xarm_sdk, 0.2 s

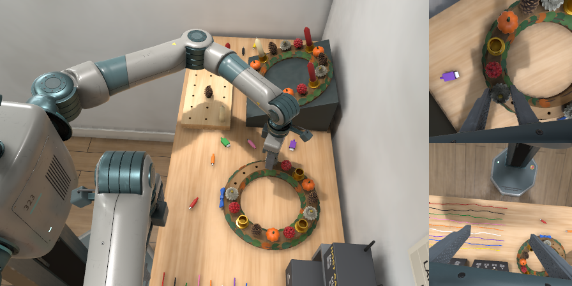R 412 -101 378, 0 0 -100, 0 100 0, 128. L 667 328 61, 0 0 -100, -27 -96 0, 42. Base. Camera 578 -341 1091, -9 57 -82, 99 14 -1
right.set_servo_cartesian([412.5, -101.4, 377.6, -179.9, -0.1, -180.0])
right.set_gripper_position(850)
left.set_servo_cartesian([666.8, 328.0, 61.3, 179.8, -0.2, -15.5])
left.set_gripper_position(280)
base.move(0.0, 0.0, 0.0)

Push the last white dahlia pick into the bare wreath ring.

right.set_servo_cartesian([412.3, -101.4, 377.7, -180.0, -0.2, -180.0])
left.set_servo_cartesian([667.1, 328.0, 59.0, 179.8, 0.0, -15.5])
left.set_gripper_position(241)
base.move(-0.2, 0.2, 0.0)
